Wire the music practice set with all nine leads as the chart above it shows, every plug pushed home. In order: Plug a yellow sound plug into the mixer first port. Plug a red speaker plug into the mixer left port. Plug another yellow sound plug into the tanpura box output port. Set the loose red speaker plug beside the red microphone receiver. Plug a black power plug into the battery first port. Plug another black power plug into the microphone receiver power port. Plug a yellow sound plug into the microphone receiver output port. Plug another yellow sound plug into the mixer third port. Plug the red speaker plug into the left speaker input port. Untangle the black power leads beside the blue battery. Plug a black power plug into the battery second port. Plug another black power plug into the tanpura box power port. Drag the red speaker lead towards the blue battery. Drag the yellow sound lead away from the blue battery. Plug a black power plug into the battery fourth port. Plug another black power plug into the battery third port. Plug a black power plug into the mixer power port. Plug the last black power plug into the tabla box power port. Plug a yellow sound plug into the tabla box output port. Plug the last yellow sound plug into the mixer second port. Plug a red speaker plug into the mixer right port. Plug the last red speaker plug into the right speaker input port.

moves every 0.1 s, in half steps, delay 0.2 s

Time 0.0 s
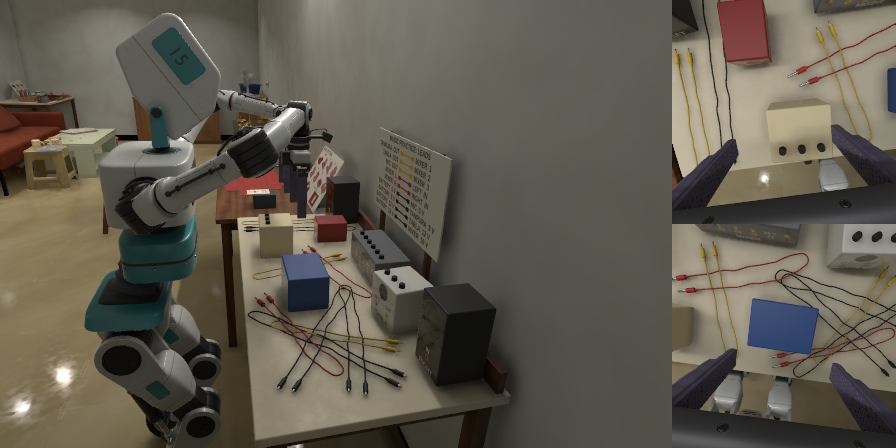C521 R473600534500600500525500403128e457545462 L453612631500600500524500403128e381536651

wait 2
L498498502
L497496508500498500500
L495494512502496498500
L493492517502494498500
L490488521502494498500e480494500
L486488525502492498500e474490500
L484486527502490496500e470494503
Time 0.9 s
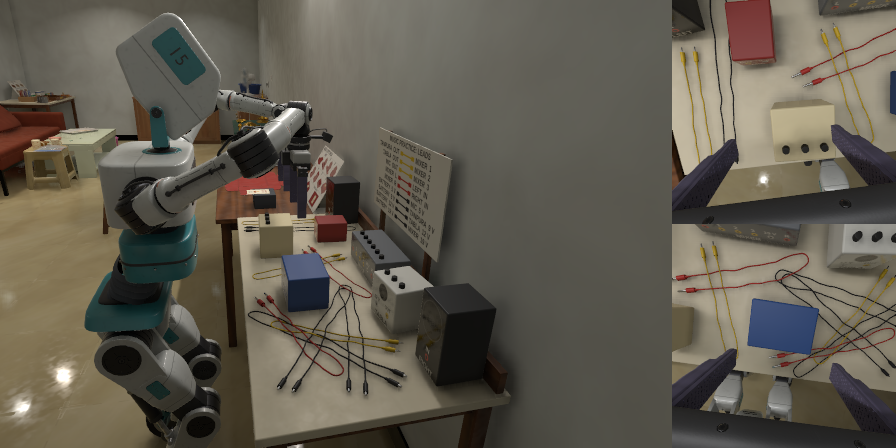C521 R473600534500600500525500403128e457545462 L452611633501600501527500404128e379536651

L483484532502490496500e468496503
L479484534502488496500e464498503
L477482536502486496500e460498506
L473484537501486494500e458500506
L469484537501486494500e454502504
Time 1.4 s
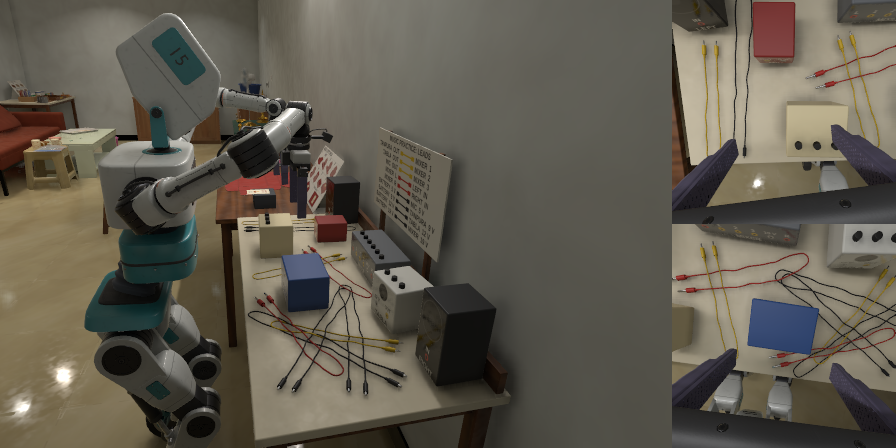C521 R473600534500600500525500403128e457545462 L447607641505600502536500407128e370535652

L467486537499486494500e452506504
L467488537499484494500e452510504
L465490535497484494500e452514506
L465492531495484494500e450516506
L464496527495484492500e450520506
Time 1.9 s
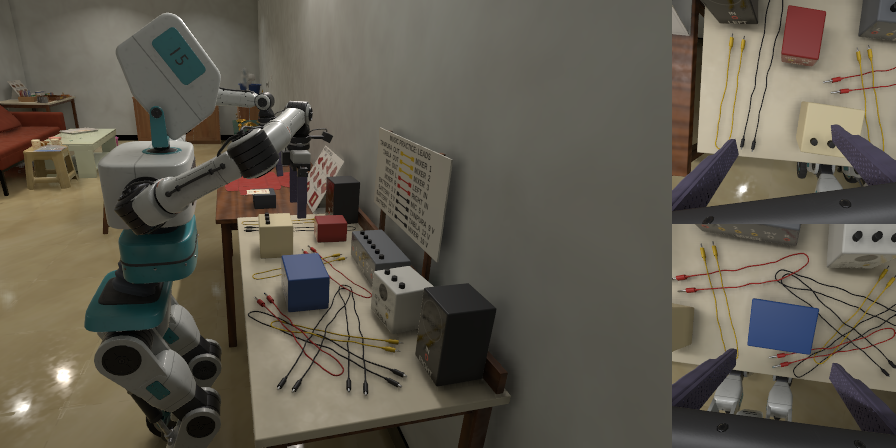C521 R473600534500600500525500403128e457545462 L439602652511599503549497413128e357536654

L466500523493486493500e450526506
L468504519491488493500e455530508
L469508515492488495500
L473512508490488495500
L476516502489490493500
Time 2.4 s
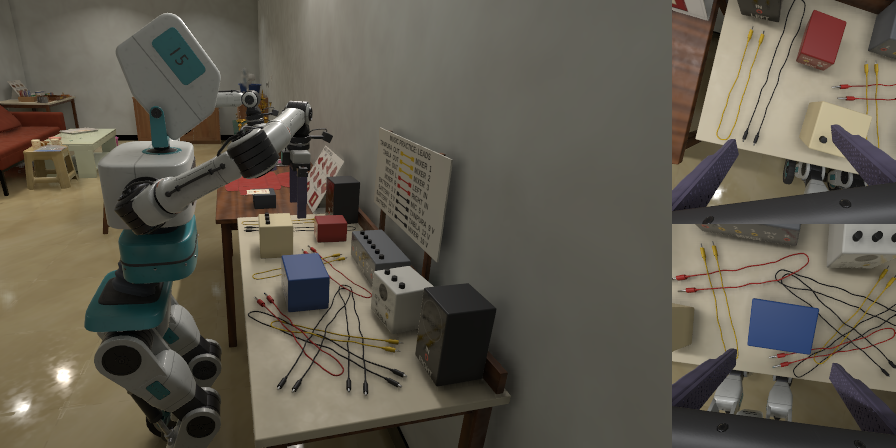C521 R473600534500600500525500403128e457545462 L430602659519598498560487421128e342543656

L482516496487494493500e467546509
L487518489487496493500e477550512
L495520484487498493500e483552514
L500518480487500493500e489552513
L504518474487502493500e495552512
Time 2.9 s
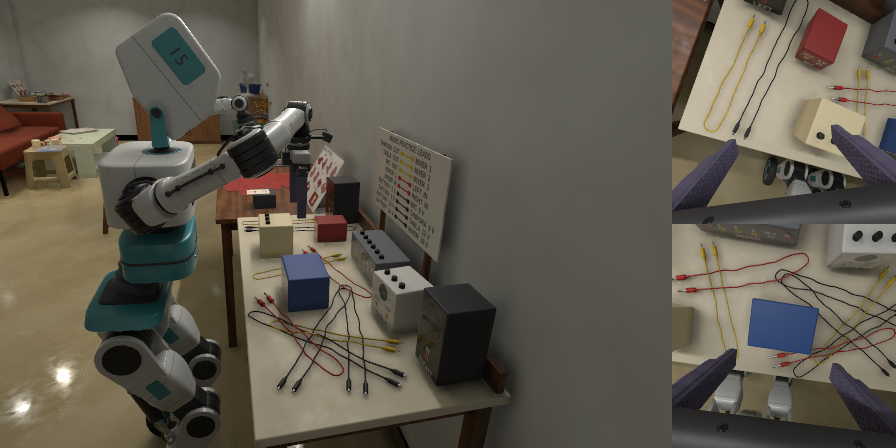C521 R473600534500600500525500403128e457545462 L424606658527596488564473428128e332559660

L509518467490504495500e501550514
L515514463490506495500e509548515
L518512458490508495500e515544515
L520508456492510495500e519542514
L520504454495512494500e525536514
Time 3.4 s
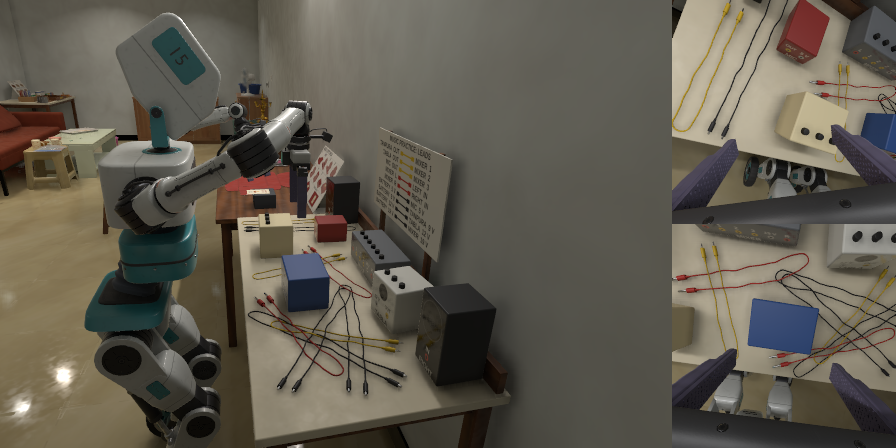C521 R473600534500600500525500403128e457545462 L426611651532592478560462430128e332569663

L522502454497514494500e531532515
L522500454498514496500e535524515
L522496454500514496500e537516513
L520494454504516496500
L518492456506516497500
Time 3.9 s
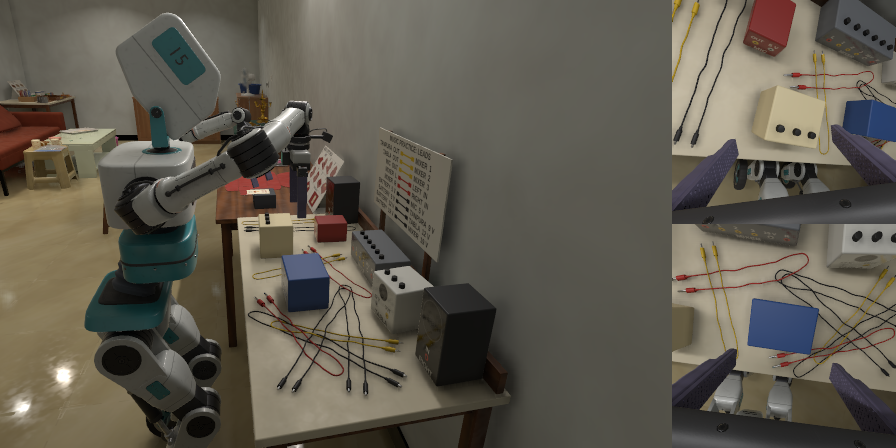C521 R473600534500600500525500403128e457545462 L431612638533589470550456425128e339579666

L516488458506514497500
Re500500500 L513488461508514497500e535490505
L511490465510514497500e530484503
L511486467514514497500e532478501
L507488471514512499500e530476501
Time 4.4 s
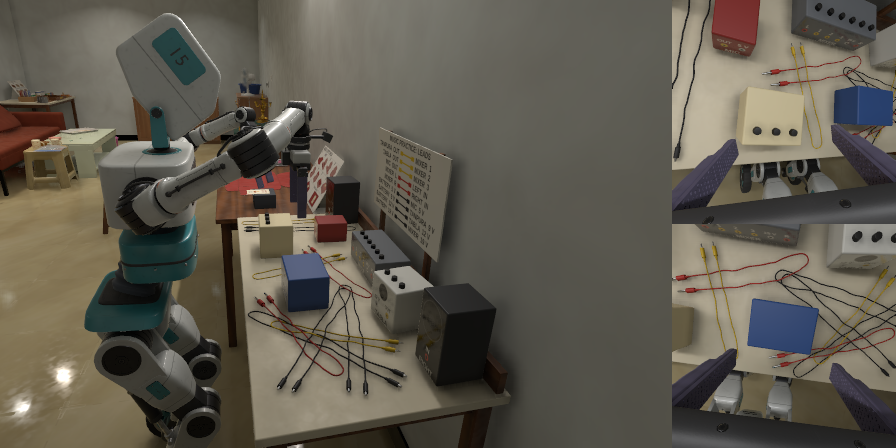C521 R473600534500600500525500403128e457545462 L436610627531590470538459417128e350580669

L506488477514510499500e522472500
L505488484514508497500e520474498
L503488488516506497500e516476499
L501488490516506499500e516470497
L499488494516506499500e514468495
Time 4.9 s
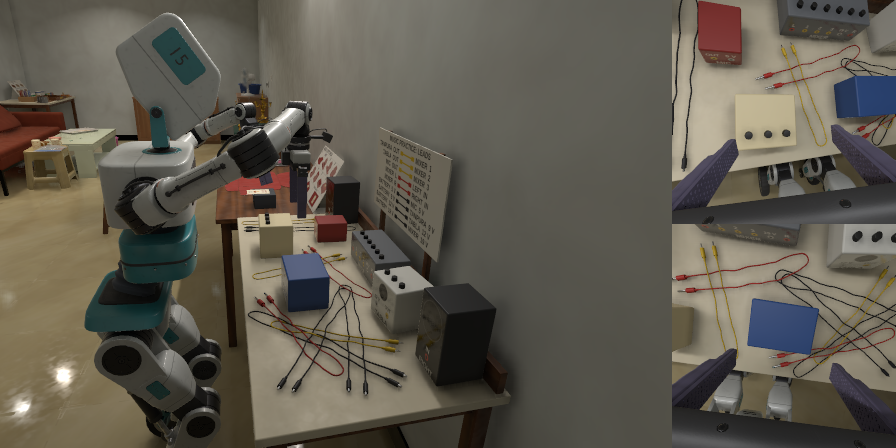C521 R473600534500600500525500403128e457545462 L438606620531593479528470409128e358573669

L498490496514504499500e511470493
L498490500514502499500e507470493
L498490502514502499500e505472493
L498490504514500499500e503474494
L496490504512500499500e501478494
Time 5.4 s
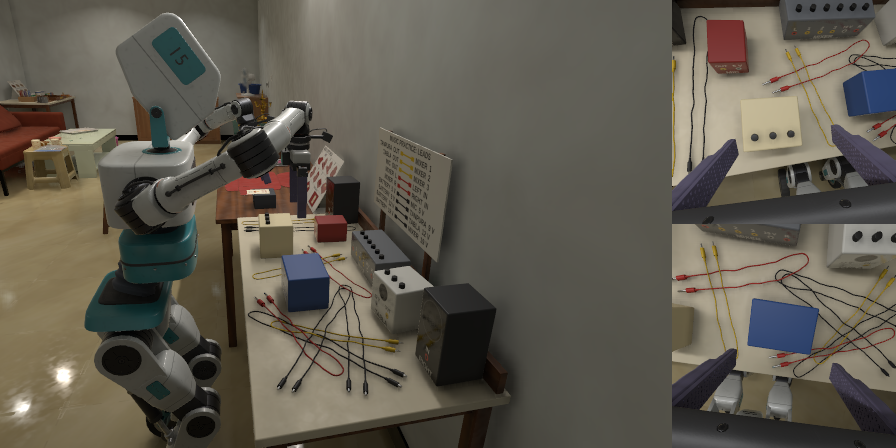C521 R473600534500600500525500403128e457545462 L438603618531595492524484404128e361565668

L496492504510500499500e497478494
L499492506510500499500e497478494
L499492506510500499500e497480494
L496494504508500499500e497484494
L496496504506498499500e498488496
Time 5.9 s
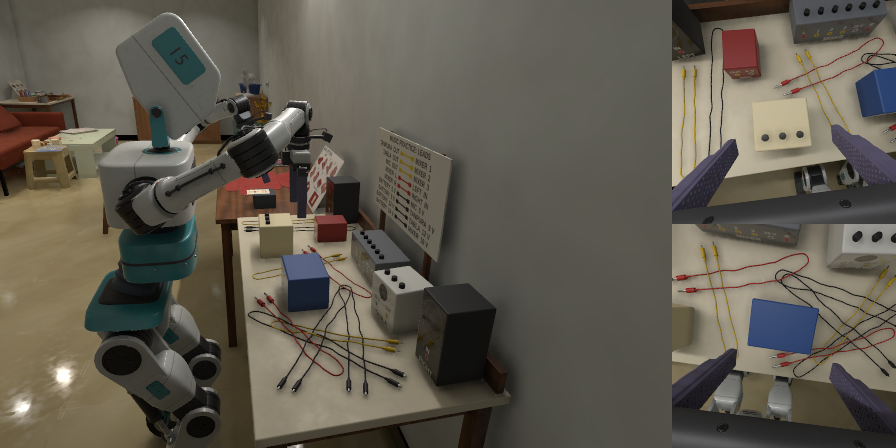C521 R473600534500600500525500403128e457545462 L437601620533595502524494403128e361558666

L498496504504498500500e498490496
L500496504504500500500
L500498502
hold
hold
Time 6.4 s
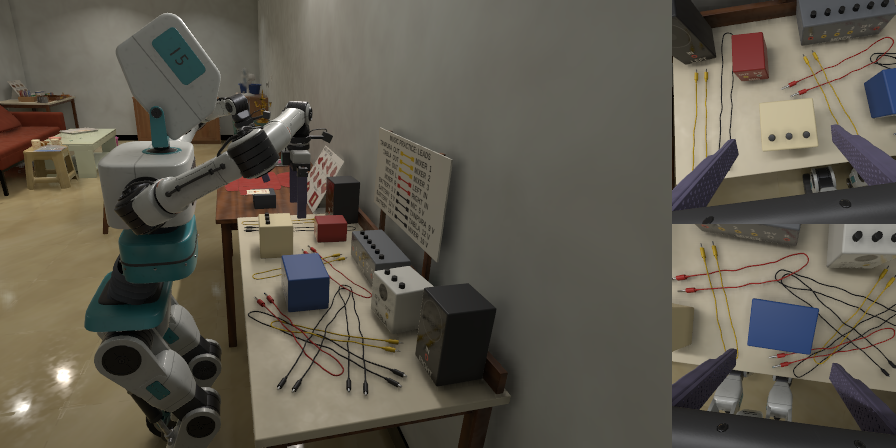C521 R473600534500600500525500403128e457545462 L437599621533594508524500403128e361555664

hold
R498500502
R494500505504504502500
R489502511508508505500e497498490
R481502518511510511500e497498490
R474500524515516515500e497500488
R467498531520522518500e496502482
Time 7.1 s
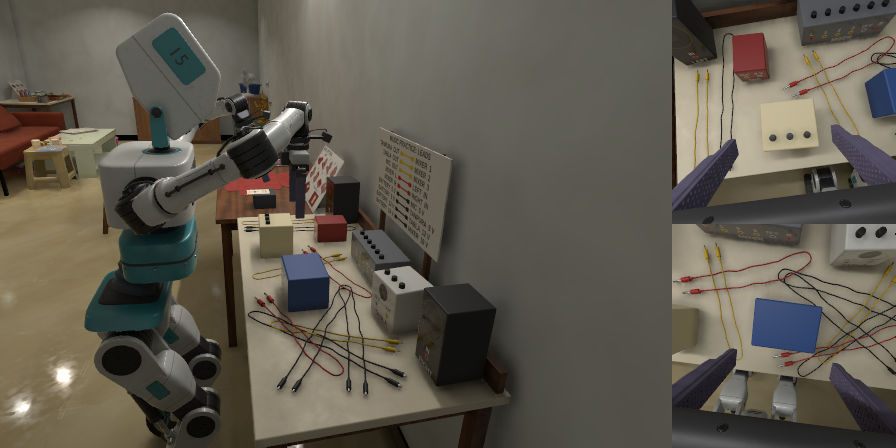C521 R472600536498600503522503402128e457545461 L437599621533594508524500403128e361555665

R459492538524526524500e496500478
R456486544527532530500e494500474
R454478548529538534500e493502470
R453464554530542540500e491504469
R455450558532548547500e489502467
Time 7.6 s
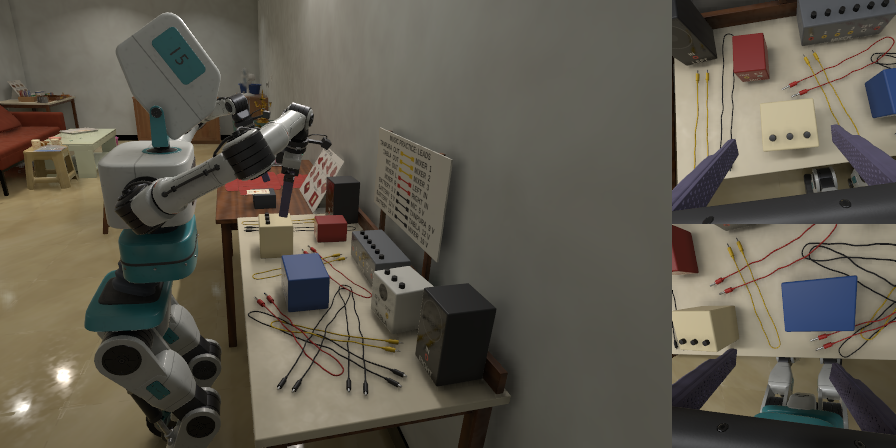C521 R462598545482595525497525403128e455544456 L437599621533594508524500403128e361555665

R461438560533554555500e489504463
R473422561532558563500e488506461
R489408557532562571500e486508459
R510400549531566582500e484510455
R536394539530570590500e482512453
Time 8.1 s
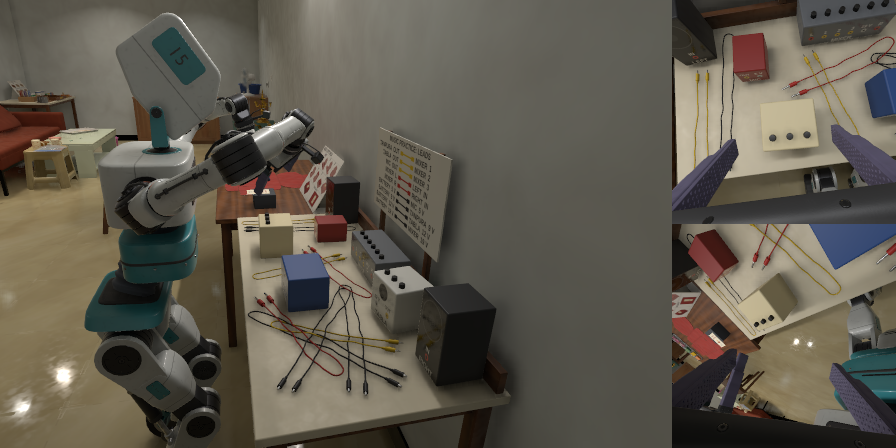C521 R451583561464568563439534429128e452545447 L437599621533594508524500403128e361555665

R562392525531570596500e482514453
R589402506531570602500e480516454
R613420486530570608500e478518454
R631442464530570614500e478520456
R642468443533570618500e476520456
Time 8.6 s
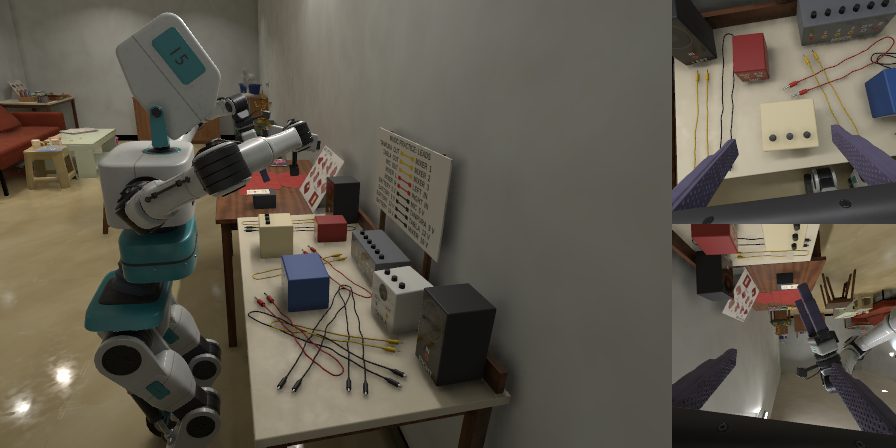C521 R464555570482518597405471488128e447547435 L437599621533594508524500403128e361555665

R640496425535568617500
R629520414534564613500
R608534408533562605500
R582542406533560599500
R556550409532558592500
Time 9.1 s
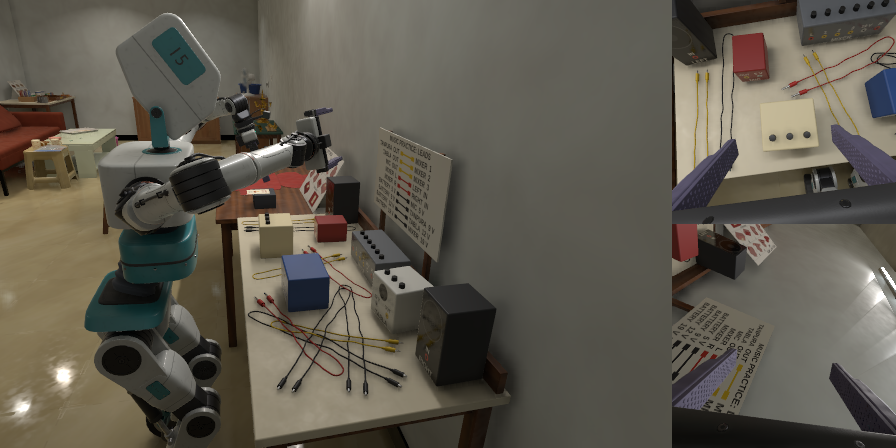C521 R501550553541500591487401506128e440552424 L437599621533594508524500403128e361555665

R532556411530556586500
R510562413527554582500
R490568415525554576500
R473572418520552572500e481494490
R457574424518550567500e481494490
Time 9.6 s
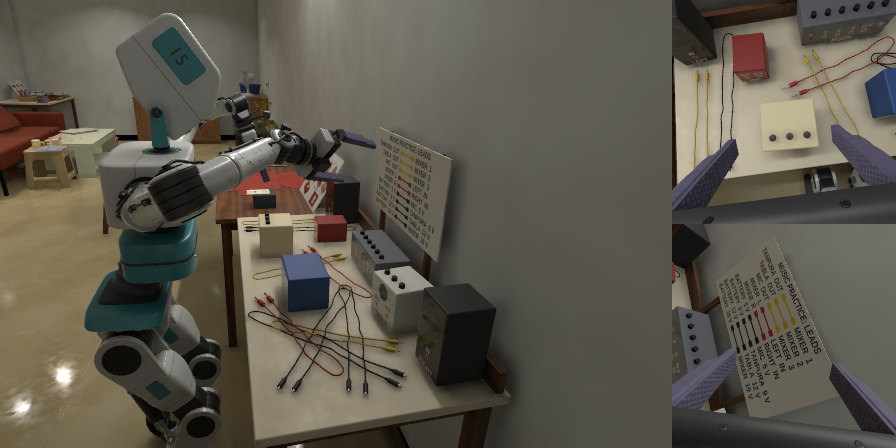C521 R514566525573533559563435458128e433554417 L437599621533594508524500403128e361555665

R443572427514548563500e483498489
R434568432509546559500e485498491
R428560436505542552500
R424552440500538546500
R425542446498536542500
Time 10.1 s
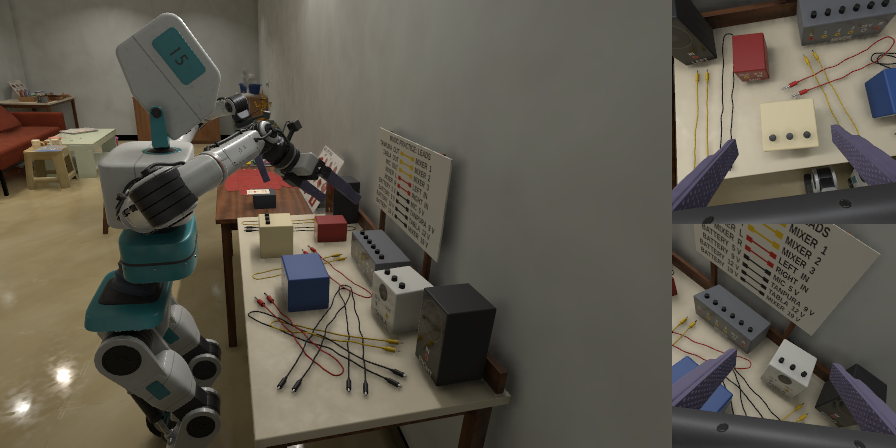C521 R501584506566566536562480424128e429554414 L437599621533594508524500403128e361555665

R429534452497532538500
R436528456495526533500
R444522461494522527500
R451514468494520521500
R462510475495516516500
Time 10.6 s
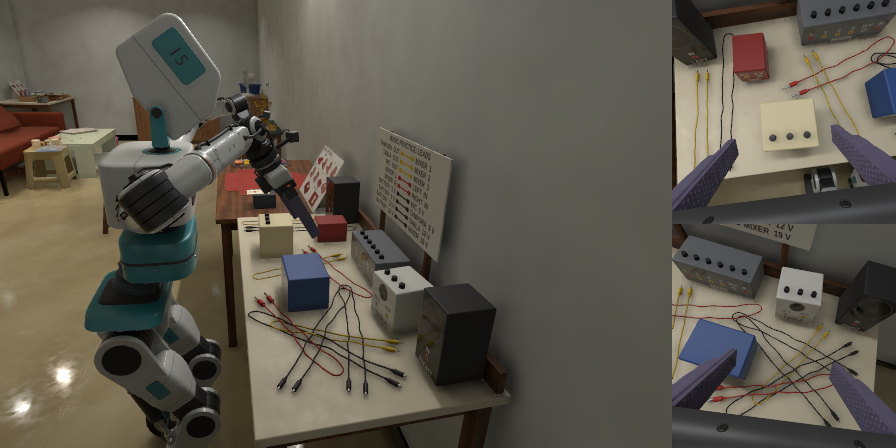C521 R481596492545588517537499407128e426555411 L437599621533594508524500403128e361555665

R472508482495510512500
R481504488497506508500
R491502493
R498500498
hold
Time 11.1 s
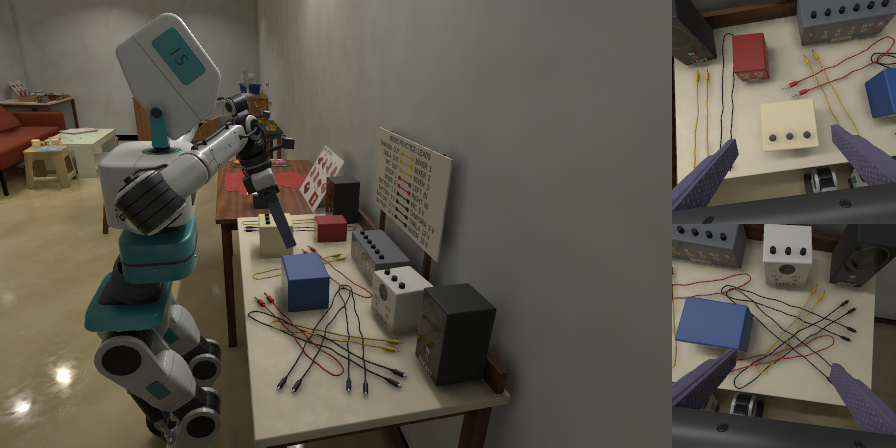C521 R471599485534594509524500403128e425556411 L437599621533594508524500403128e361555664

hold
R500500500500500500460 L520514494500496500460
R500500500500500500460 L543528488500494500460
R502500500500500500460 L571546484498490502460
R502500500500500500460 L591560480498488504460e586462472
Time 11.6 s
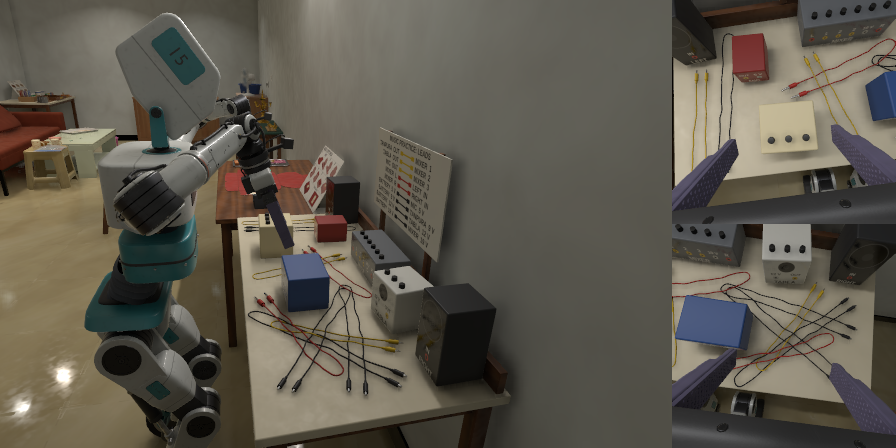C521 R470599485533594508524500403127e425556411 L441602620533594509526500404125e365553663

R502500500500500500460 L602568477498486502460e599466463
R500502500500500502460 L606568474498486502460e607480456
R500502500500500500460 L606570474498486502460e608494452
R500500500500500500477 L606570474498484500500
L606570474498484500500
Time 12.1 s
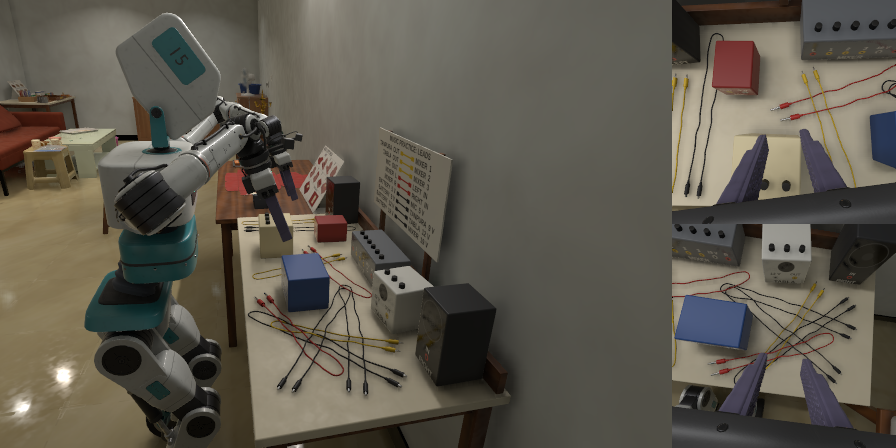C521 R471599485533594508524500403036e425555411 L465618614527596512538500407034e386546655

L606570474498486500500
L604572475498486500500e592538434
L602574475498486500500
L594582478500488500500
L579588481500490498500
